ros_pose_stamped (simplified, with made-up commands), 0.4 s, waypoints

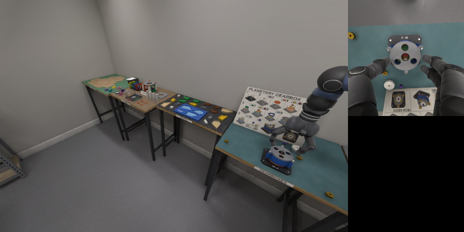R 474 -675 121, 1 2 -100, 82 57 2, 79, tips 0 -51 177, 15 50 178, -15 50 178. Base. Camera 140 -25 614, 82 -15 -56, -18 -98 -1
pose: {position: {x: 0.4741, y: -0.6753, z: 0.1214}, orientation: {x: -0.462, y: -0.887, z: -0.012, w: 0.000}}
gripper: {position: 0.0790}
thumb: {thumb_x: 0.0000, thumb_y: -0.0515, thumb_z: 0.1768}
index: {index_x: 0.0152, index_y: 0.0500, index_z: 0.1781}
middle: {middle_x: -0.0152, middle_y: 0.0500, middle_z: 0.1779}
base: {forward: 0.0000, left: 0.0000, turn_left: 0.000}

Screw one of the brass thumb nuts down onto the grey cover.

pose: {position: {x: 0.4244, y: -0.6938, z: 0.1291}, orientation: {x: -0.179, y: -0.984, z: -0.011, w: 0.004}}
gripper: {position: 0.0446}
thumb: {thumb_x: 0.0000, thumb_y: -0.0323, thumb_z: 0.1769}
index: {index_x: 0.0152, index_y: 0.0311, index_z: 0.1782}
middle: {middle_x: -0.0152, middle_y: 0.0311, middle_z: 0.1780}
